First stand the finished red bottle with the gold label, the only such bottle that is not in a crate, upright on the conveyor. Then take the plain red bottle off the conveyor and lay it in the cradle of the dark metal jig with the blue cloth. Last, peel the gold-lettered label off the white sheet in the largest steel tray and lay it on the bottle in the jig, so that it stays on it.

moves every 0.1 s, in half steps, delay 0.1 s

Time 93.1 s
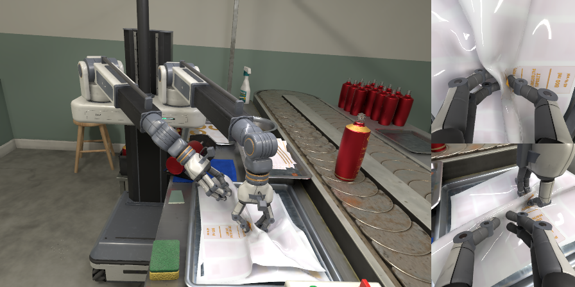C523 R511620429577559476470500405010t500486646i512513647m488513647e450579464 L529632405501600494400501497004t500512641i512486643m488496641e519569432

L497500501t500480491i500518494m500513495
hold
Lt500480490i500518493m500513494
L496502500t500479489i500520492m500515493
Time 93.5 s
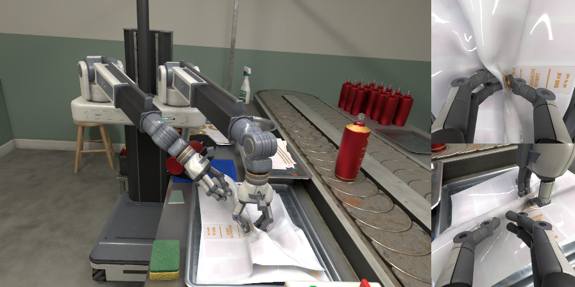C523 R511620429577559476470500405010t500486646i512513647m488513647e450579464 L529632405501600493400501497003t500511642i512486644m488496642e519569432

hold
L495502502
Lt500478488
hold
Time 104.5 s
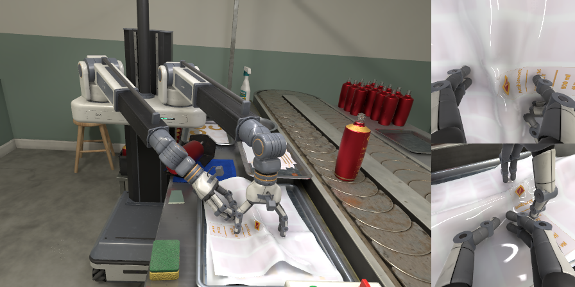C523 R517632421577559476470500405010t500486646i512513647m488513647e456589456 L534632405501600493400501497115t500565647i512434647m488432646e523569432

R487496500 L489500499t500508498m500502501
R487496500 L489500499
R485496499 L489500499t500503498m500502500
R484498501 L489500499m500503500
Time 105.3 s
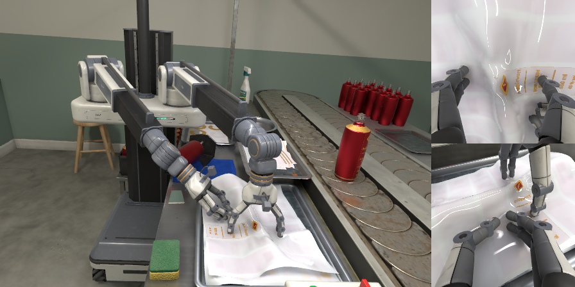C523 R512632421577559476470500405010t500486646i512513647m488513647e451589456 L531632405502600493400501497115t500568646i512436647m488434647e521569432

Lt500496501
Lt500498500i500499500m500501500
L499502502501500498500t500499500
hold
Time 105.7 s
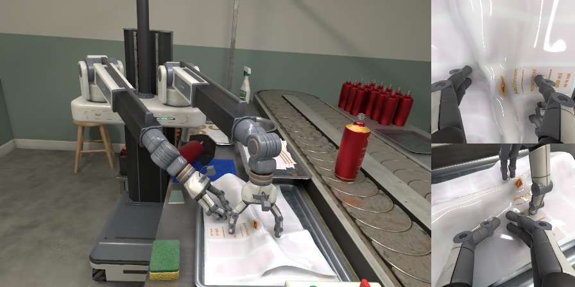C523 R512632421577559476470500405010t500486646i512513647m488513647e451589456 L531632405501600493400501497110t500565646i512439648m488435647e521569432

Lt500499500i500499499
R497498501
hold
L499498502m500501500
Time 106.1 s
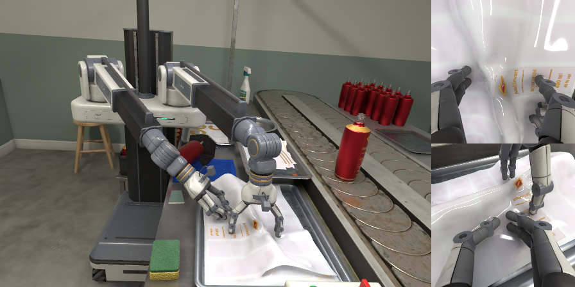C523 R512632421577559476470500405010t500486646i512513647m488513647e451589456 L531632405502600494400501497111t500565646i512438647m488435647e521569431

L499492502
L499484502t500490501i500507501m500508501
R499496502 L499476502t500478502i500517502m500517502
L501474503499500502500t500466499i500527501m500527501
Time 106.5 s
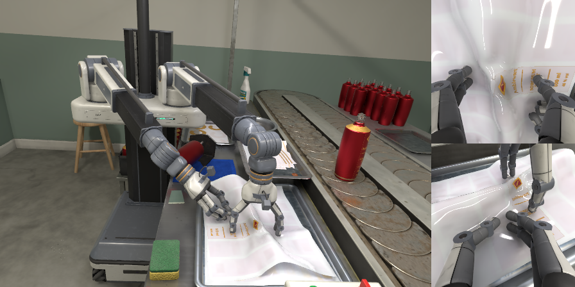C523 R512632421577559476470500405010t500486646i512513647m488513647e451589456 L531630405502600494400502497093t500554647i512445648m488443648e521567431

L501474503t500505499i500499499m500498499
L501474503t500508498i500499498m500498498
L501472503499502502500t500507498i500502498m500503498
L501474503t500495499i500510499m500508499
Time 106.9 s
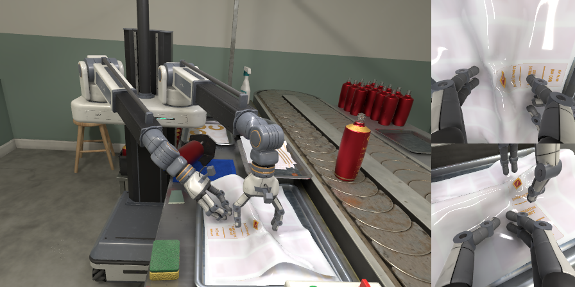C523 R512632421577559476470500405010t500486646i512513647m488513647e451589456 L532625405500600493400500497081t500550646i512453647m488451647e522563432

L501476503t500490500i500505500m500510500
L499482502t500491500i500505500m500505500
Lm500505500
Lt500492499i500512499m500510499
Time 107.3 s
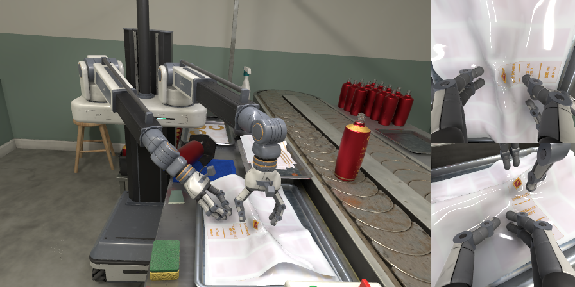C523 R512632421577559476470500405010t500486646i512513647m488513647e451589456 L532622405500600493400500498063t500540646i512461647m488460647e522560432

Lt500499500i500501500m500501500
L499496502t500496500i500504500m500504500
Lt500489500i500505500m500505500
Li500510500m500511500
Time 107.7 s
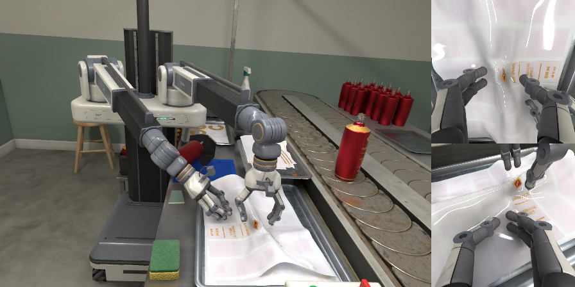C523 R512632421577559476470500405010t500486646i512513647m488513647e451589456 L532622405500600493400500498050t500534646i512467646m488466647e522560432

Lt500495499i500505500m500506499
Lt500499500i500501500m500501500
Lt500497500i500502500m500503500
Lt500486497i500510498m500510498
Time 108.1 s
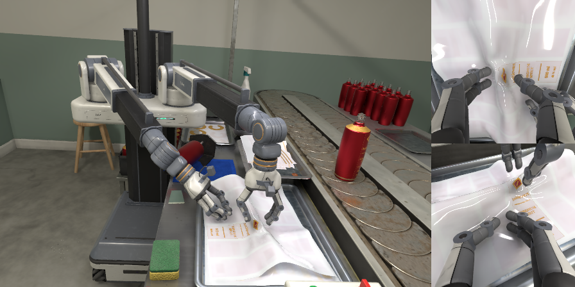C523 R512632421577559476470500405010t500486646i512513647m488513647e451589456 L532622405500600493400500498039t500528645i512472646m488472646e522560432

Lt500499500i500501500m500501500
L499498502i500500501m500500501
L498506504
L498514504
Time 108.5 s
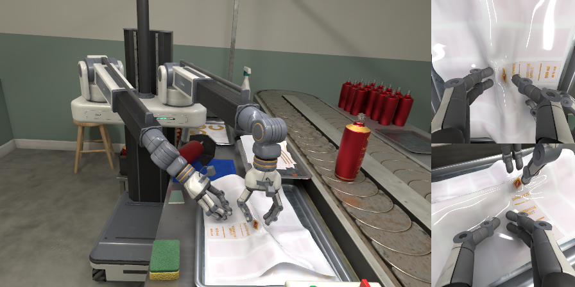C523 R512632421577559476470500405010t500486646i512513647m488513647e451589456 L532623405500600493400500498033t500525645i512475647m488475647e522561432

L496518503
L496518503
L498516504
L499512502
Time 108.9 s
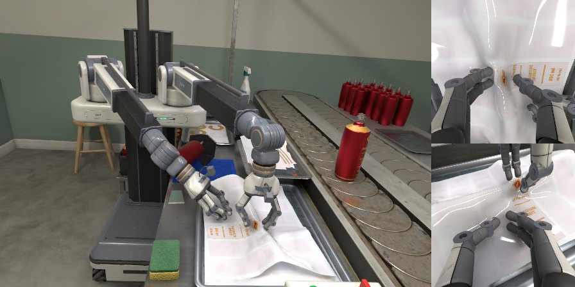C523 R512632421577559476470500405010t500486646i512513647m488513647e451589456 L532627405500600493400500498034t500526645i512475647m488475647e522565432

hold
hold
L498496504i500501499
hold
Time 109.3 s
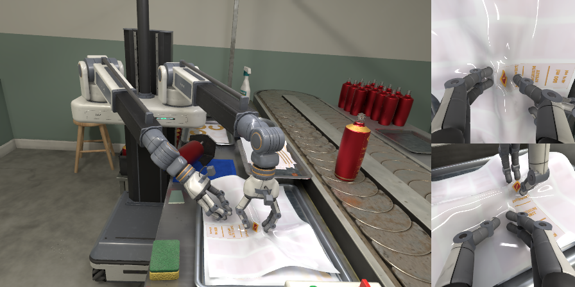C523 R512632421577559476470500405010t500486646i512513647m488513647e451589456 L532628405500600493400500498034t500526645i512475647m488475647e522566432

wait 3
Lt500496500i500504500m500506499
L500496500
L502496501t500495500i500504500m500506499
L502494501t500496500i500505500m500505500
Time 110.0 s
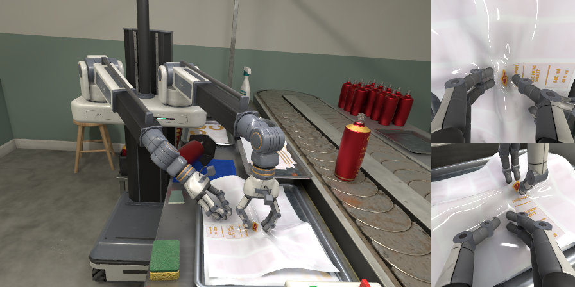C523 R512632421577559476470500405010t500486646i512513647m488513647e451589456 L532628405500600493400500498027t500523645i512477646m488480646e522566432

L502494501t500496500i500505500m500504500
Lt500496500i500505500m500504500
L502496501t500496500i500505500m500505500
Lt500496500i500506500m500505500
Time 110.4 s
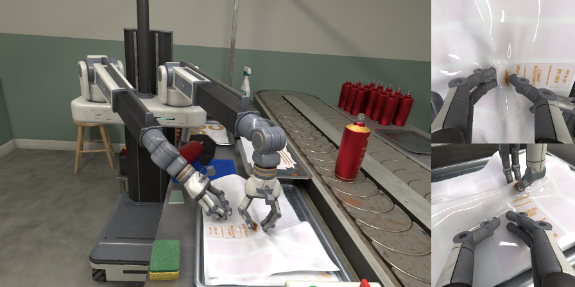C523 R512632421577559476470500405010t500486646i512513647m488513647e451589456 L533628405500600493400500498018t500518645i512481647m488484647e523565432

L502496501t500496500i500506500m500505500
Lt500496500i500506499m500505500
L499494502t500495500i500507499m500506500
Lt500495500i500507499m500506499
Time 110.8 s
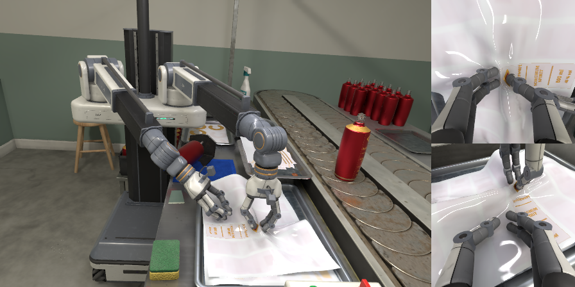C523 R512632421577559476470500405010t500486646i512513647m488513647e451589456 L534628405500600493400500498009t500513645i512485647m488488647e523565432

Lt500495500m500507499
Lt500494499i500507499m500507499
Lt500494499i500507499m500506499
Li500507499m500507499
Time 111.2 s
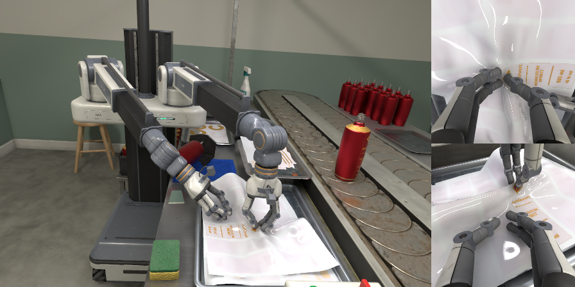C523 R512632421577559476470500405010t500486646i512513647m488513647e451589456 L534627405500600493400500498000t500509646i512490647m488493648e523565432

Lt500494500i500507499m500507499
Lt500499500i500508499m500503499
Lt500499499i500508499m500503498
Lt500489495i500509496m500511495
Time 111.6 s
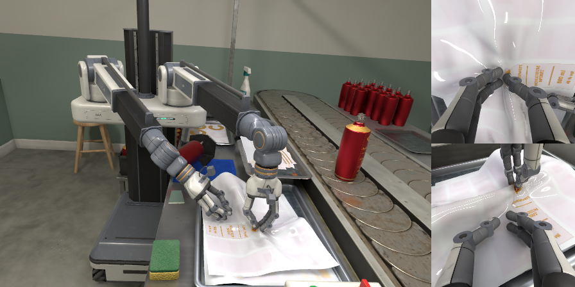C523 R512632421577559476470500405010t500486646i512513647m488513647e451589456 L534627405500600493400500498000t500508647i512492648m488493649e523565432

Lt500477488i500517491m500519491
L499498502t500468480i500524485m500527485
Lt500466478i500526484m500529484
Lt500467478
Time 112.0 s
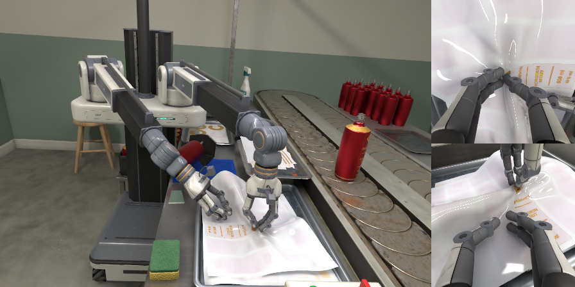C523 R512632421577559476470500405010t500486646i512513647m488513647e451589456 L533627405500600493400500498000t500508646i512494648m488494648e523565432

hold
Li500525485
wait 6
L493490501
L488482501
L486478502
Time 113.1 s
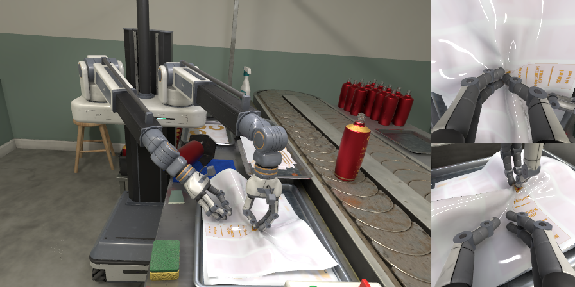C523 R512632421577559476470500405010t500486646i512513647m488513647e451589456 L533627405500600493400500498000t500508646i512495647m488495648e523564432

L487478502
L488478501
L488480501500498500500
hold
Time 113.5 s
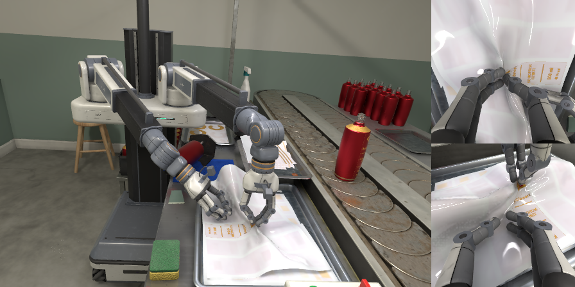C523 R512632421577559476470500405010t500486646i512513647m488513647e451589456 L531623405500600493400500497000t500507646i512495647m488494648e520561432

L496494503
hold
hold
hold
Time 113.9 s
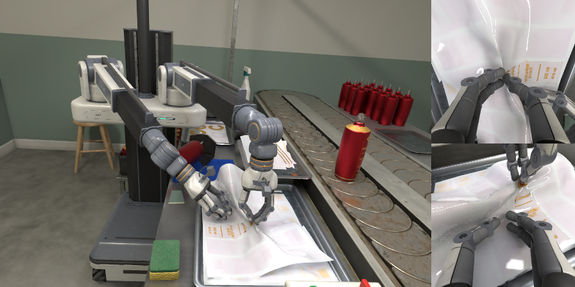C523 R512632421577559476470500405010t500486646i512513647m488513647e451589456 L530622405500600493400500497000t500507646i512495647m488494648e520560432

hold
hold
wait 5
L497496501t500469479i500523486m500527484
L495496502t500479487i500514492m500517490
